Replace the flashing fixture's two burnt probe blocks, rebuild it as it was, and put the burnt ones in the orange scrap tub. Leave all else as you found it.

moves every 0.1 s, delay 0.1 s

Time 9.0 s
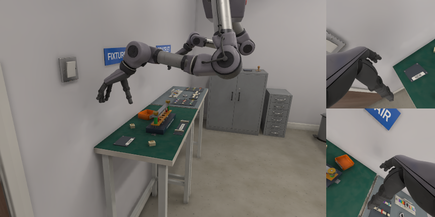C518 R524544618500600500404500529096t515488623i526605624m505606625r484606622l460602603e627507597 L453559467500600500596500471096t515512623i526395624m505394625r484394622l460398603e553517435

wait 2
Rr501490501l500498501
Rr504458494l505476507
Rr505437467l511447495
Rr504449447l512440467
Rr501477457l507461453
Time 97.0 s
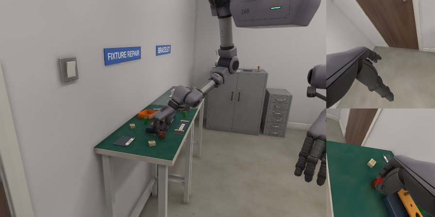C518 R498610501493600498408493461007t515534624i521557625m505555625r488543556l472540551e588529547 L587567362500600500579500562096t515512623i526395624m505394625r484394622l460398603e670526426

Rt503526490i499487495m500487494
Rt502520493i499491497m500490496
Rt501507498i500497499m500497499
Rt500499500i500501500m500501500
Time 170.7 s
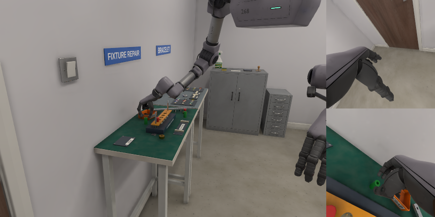C518 R475605550495600502405495529032t515523624i523570625m505571625r489540566l473538559e567521574 L587567362500600500579500562096t515512623i526395624m505394625r484394622l460398603e670526426

R500514500
R500509500
hold
hold
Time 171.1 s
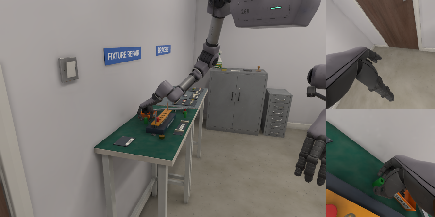C518 R475610550495600502405495529032t515523624i523570625m505571625r489540566l473538559e566523570 L587567362500600500579500562096t515512623i526395624m505394625r484394622l460398603e670526426

hold
Rt500502500i500497500m500496500
Rt500506500i499493500m500493500
Rt500509500i499490500m500490500
Rt500510500i499489500m500489500
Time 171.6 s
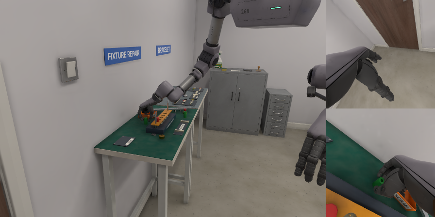C518 R475610550495600502405495529024t515527624i522566625m505566625r489540566l473538559e566523570 L587567362500600500579500562096t515512623i526395624m505394625r484394622l460398603e670526426

Rt500509500i500495500m500495500
Rt500499500i500499500m500499500
Rt501506497i500497498m500496497r500500499
Rt502514495i499492497m500492496r500500497l500500497
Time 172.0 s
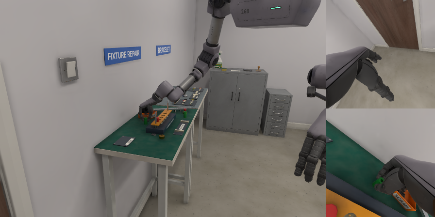C518 R475610550495600502405495529014t515531625i522560626m505561626r489540566l473538559e566523570 L587567362500600500579500562096t515512623i526395624m505394625r484394622l460398603e670526426

Rt502520492i499490496m500490495
Rt502519493r500500497
R500499500m500490496r500500497l500500498
R500496500l500500498
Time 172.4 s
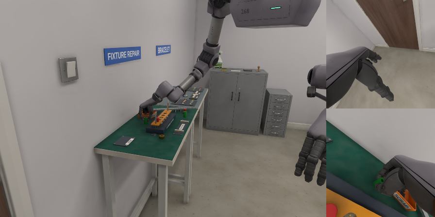C518 R475610550495600502405495529011t515533623i521558625m505560625r489540563l473538556e566523570 L587567362500600500579500562096t515512623i526395624m505394625r484394622l460398603e670526426

R500490500t501518494r500500497l500500498
R500483500r500501497l500501498
R502476496
R504471491r500501497l500501498
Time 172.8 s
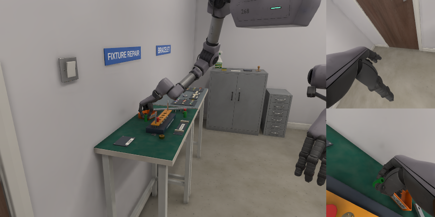C518 R475605550495600502405495529011t515533623i521558625m505560625r488541559l473538554e567521573 L587567362500600500579500562096t515512623i526395624m505394625r484394622l460398603e670526426

R508468484
R512468478501500500500
R516468471m500489495r500501499l500501499
R518468465
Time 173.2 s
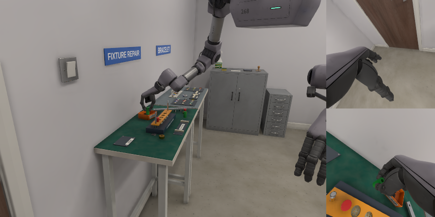C518 R479591542495600503405494529011t515533624i521558625m505560625r488541556l473539552e570519576 L587567362500600500579500562096t515512623i526395624m505394625r484394622l460398603e670526426

R518472464
R518477465
R516485470
R513493476
